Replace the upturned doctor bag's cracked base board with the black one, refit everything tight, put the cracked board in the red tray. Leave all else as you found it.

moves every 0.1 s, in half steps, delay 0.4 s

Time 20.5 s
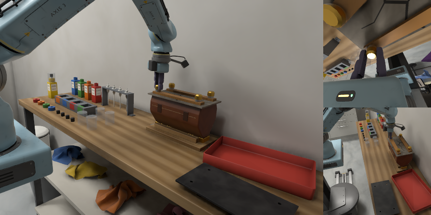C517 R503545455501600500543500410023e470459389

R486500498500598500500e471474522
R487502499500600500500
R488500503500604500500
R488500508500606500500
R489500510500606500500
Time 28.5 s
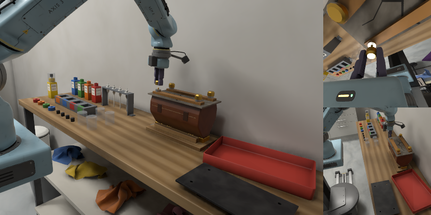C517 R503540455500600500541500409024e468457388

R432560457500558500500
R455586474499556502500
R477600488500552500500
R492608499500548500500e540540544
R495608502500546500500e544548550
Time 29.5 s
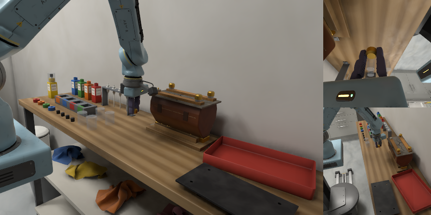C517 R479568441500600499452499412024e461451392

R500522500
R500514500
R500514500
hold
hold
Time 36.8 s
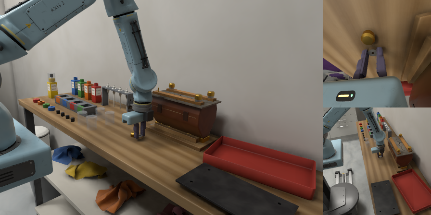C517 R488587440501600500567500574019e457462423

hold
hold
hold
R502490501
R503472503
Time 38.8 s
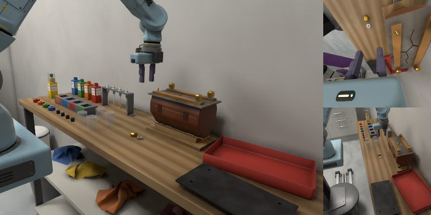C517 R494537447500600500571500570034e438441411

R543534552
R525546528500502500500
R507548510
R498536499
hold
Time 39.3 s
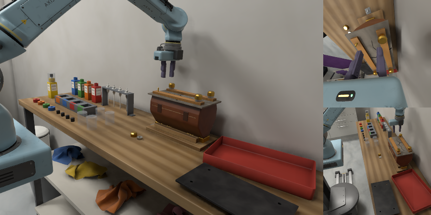C517 R513535469500600500573500568034e451459426

hold
R498504499
hold
hold
hold
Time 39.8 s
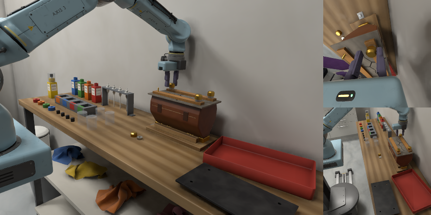C517 R518545474500600500574500567034e455465430

hold
hold
R499500497500500500466
hold
hold
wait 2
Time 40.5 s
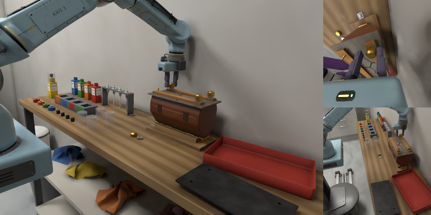C517 R517545474500600500574500567034e455466430

hold
R498500499500494500500
R498500499500486500500e508498492
R497500503500458500500
R492500503500418500500
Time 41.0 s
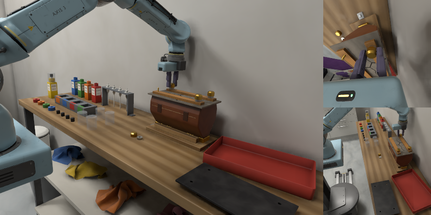C517 R517545474500600500574500567024e455465429

R489500504500390500500
R488500501500382500500
R487500499500382500500
R488500497500386500500
R490500493500388500500
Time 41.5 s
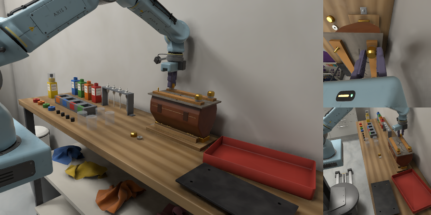C517 R516545475500600500539500592024e457465427

R491500492502388501500
R493500490502390501500
R494500489500390500500
R497500488500390500500e522500466
R499500488502392501500
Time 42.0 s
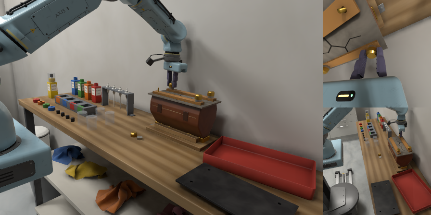C517 R514546475500600499444501583024e460463421

R501500487502394501500
R503500488500396500500
R505500489500396500500
R506498492502400501500
R508498492502398501500
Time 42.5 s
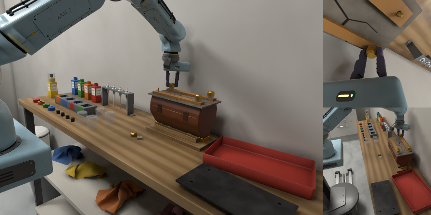C517 R512546472500600500401500485024e465463413

R509498495500398500500
R511498496500398500500e524520480
R510498498500408500500e533530471
R505498498502446501500e525522478
R503498499502482501500
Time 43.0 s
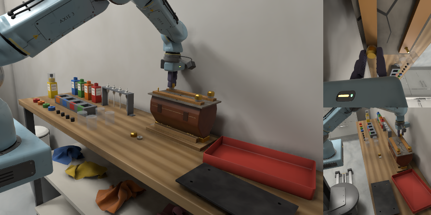C517 R514546470500600500449500414024e470465407

hold
hold
R499498497500512500510
R495498496500526500509
R491500496500556500500e475474517
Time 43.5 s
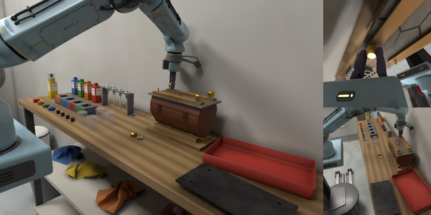C517 R516546469500600500510500401024e475470403

R487502499500586500500e463466530
R487500505500600500500
R489500506500602500500
R490500509500604500500
R491498511500604500500
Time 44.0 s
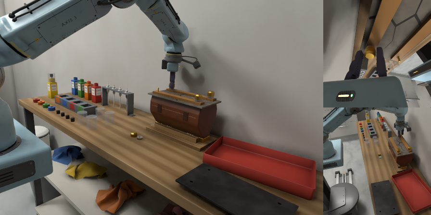C517 R515546468500600499488499401033e473467404

R494500513500604500500
R498502514500604500500
R498500514500608500500
R503500514498610499500
R505500513497610501500
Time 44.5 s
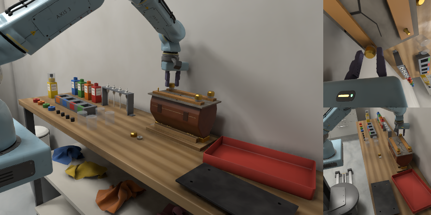C517 R512545471500600500407500463033e466462411

R508500512499610502500
R511500509500612500500
R512500507500612500500e490508522
R513502506500614500500e492510523
R514502502498618499500e490510524
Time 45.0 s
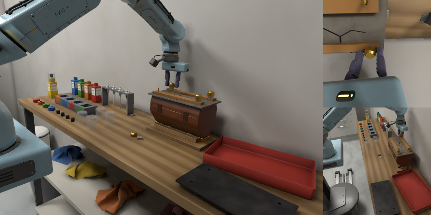C517 R512545474500600500420500560033e461462419

R515500500497616501500e489512526
R513500495499618502500e488508523
R511500490500614500500
R506500492500578500500
R502500496500532500500
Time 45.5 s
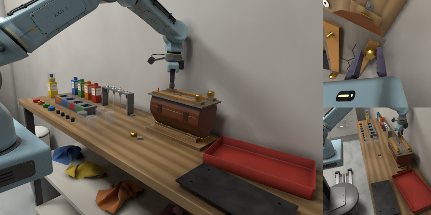C517 R516545476500600499516500599033e457465426

hold
hold
R500500500500490500467
R497500501500474500500
R495500502500436500500
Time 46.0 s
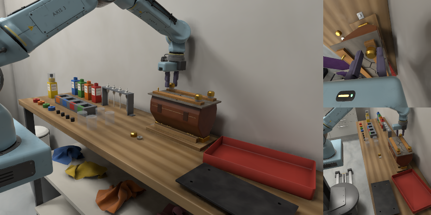C517 R518545474500600500575500566033e455466430

R489500504500402500500
R488500503500386500500
R487500501500382500500
R487500499502386501500
R489500495502386501500
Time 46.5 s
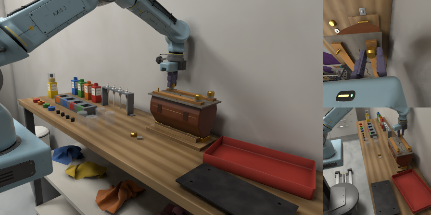C517 R517545475500600500548500588024e456465429

R490500493502388501500
R491500492500388500500
R493500490502390501500
R494500489502390501500e520498465
R497498488500390500500e522500466
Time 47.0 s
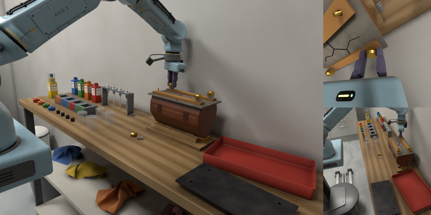C517 R514545475500600499445501583023e459463423

R499498487500390500500
R501498487502392501500
R505498489502394501500
R507498490500394500500
R508498491500396500500
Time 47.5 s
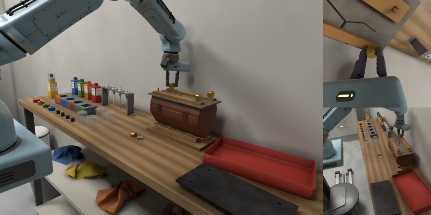C517 R512545472500600499400500494023e464463415

R510498493500400500500
R511498496500398500500
R511498496500400500500e522518479
R508498497502428501500e521516481
R503498497502470501500
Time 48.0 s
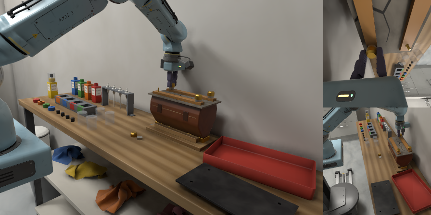C517 R514545470500600499451500413023e468464408

R501498498500494500500
hold
hold
R499498497500512500510
R497498497500526500509
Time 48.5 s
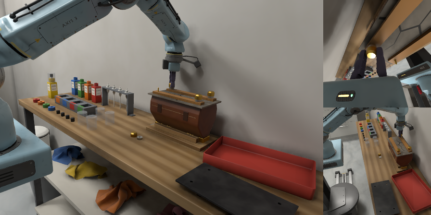C517 R515545469500600500510500400023e473468405

R493500497500556500500e481482514
R487502499500586500500e473478521
R486500503500600500500
R489500504500600500500
R492500509500602500500
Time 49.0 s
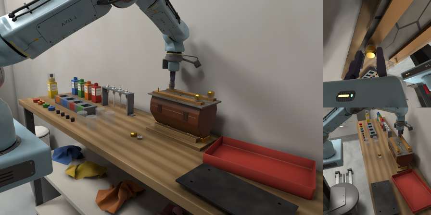C517 R515545469500600500496500400033e472467404

R490500513500604500500
R493500512497608501500
R496500514497606501500
R498500514500606500500
R503500514500610500500
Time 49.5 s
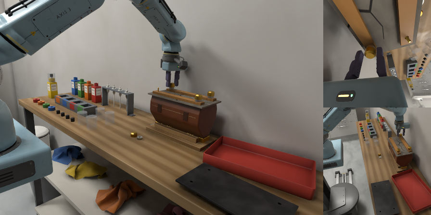C517 R512545470500600500417500444033e466463410

R505500513500612500500
R508502512498612499500
R509500510498610499500
R512500507500612500500e492510523
R515500506500616500500
